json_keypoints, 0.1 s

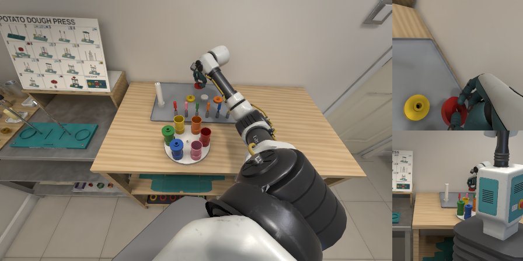R 537 -557 77, 0 -1 -100, 97 -25 1, 6, tips 18 32 106, 18 62 108, 7 45 63, -10 42 56, -22 42 51. Base. Head -44 50. Camera 75 -60 555, 42 -45 -79, -70 -72 4
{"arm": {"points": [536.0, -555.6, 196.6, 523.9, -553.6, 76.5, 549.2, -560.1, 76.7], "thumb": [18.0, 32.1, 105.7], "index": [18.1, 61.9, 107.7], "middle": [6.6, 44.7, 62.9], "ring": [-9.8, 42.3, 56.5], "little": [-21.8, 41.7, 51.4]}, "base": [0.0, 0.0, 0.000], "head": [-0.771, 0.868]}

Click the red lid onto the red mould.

{"arm": {"points": [516.3, -526.9, 219.6, 506.8, -524.3, 99.6, 526.1, -529.5, 99.6], "thumb": [18.2, 36.0, 104.0], "index": [18.7, 56.2, 104.8], "middle": [6.6, 44.7, 62.8], "ring": [-9.8, 42.7, 55.9], "little": [-21.2, 40.8, 52.1]}, "base": [0.1, 0.1, 0.000]}
